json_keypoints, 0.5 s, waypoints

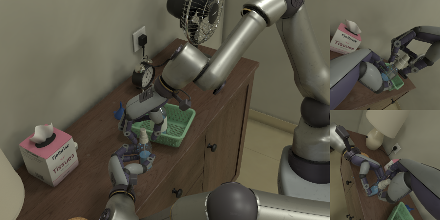R 539 -78 207, 0 -4 -100, 99 11 -1, 35, tips 17 25 137, 25 77 138, 5 77 137, -11 30 88. L 542 -75 149, -63 -75 -20, -76 65 -5, 31, tips 17 -26 137, 24 -73 138, 6 -74 138, -14 -73 134. Camera 473 698 933, 1 -77 -63, -100 1 -2
{"right": {"points": [539.5, -73.4, 327.4, 511.9, -80.6, 207.6, 566.5, -74.8, 207.3], "thumb": [16.6, 25.5, 136.6], "index": [24.8, 77.2, 137.5], "middle": [5.5, 76.8, 137.3], "ring": [-10.9, 30.2, 87.6]}, "left": {"points": [617.2, 15.8, 172.0, 522.5, -58.2, 147.2, 561.5, -91.3, 149.8], "thumb": [16.5, -25.8, 136.7], "index": [24.4, -73.1, 137.9], "middle": [5.5, -74.0, 138.2], "ring": [-13.7, -72.5, 133.8]}}

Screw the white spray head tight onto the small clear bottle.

{"right": {"points": [538.6, -72.8, 328.0, 517.3, -92.8, 208.5, 561.1, -60.0, 207.7], "thumb": [16.5, 25.8, 136.5], "index": [24.9, 77.2, 137.5], "middle": [5.5, 76.8, 137.2], "ring": [-10.9, 30.3, 87.8]}, "left": {"points": [617.3, 15.9, 172.1, 528.4, -63.0, 147.8, 555.8, -86.3, 149.6], "thumb": [17.2, -57.1, 126.7], "index": [22.4, -54.5, 131.5], "middle": [5.5, -63.0, 134.2], "ring": [-13.6, -67.7, 132.4]}}
